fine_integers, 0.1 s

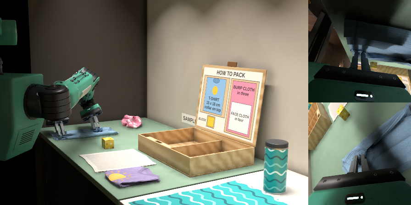R 674 -145 40, -51 -52 -68, -31 85 -42, 11. L 525 -20 26, -53 -52 -68, 70 -71 0, 10. Base. Camera -1210 -982 493, 95 26 -15, 27 -96 0
67355,-14510,4017,2165,-24184,6815,1054,52522,-1950,2641,24296,10009,-10713,1015,0,0,0

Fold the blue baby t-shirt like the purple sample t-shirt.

68178,-13670,4184,2224,-24836,6343,1354,53111,-1290,2821,24824,10233,-9938,1315,-14,-18,6
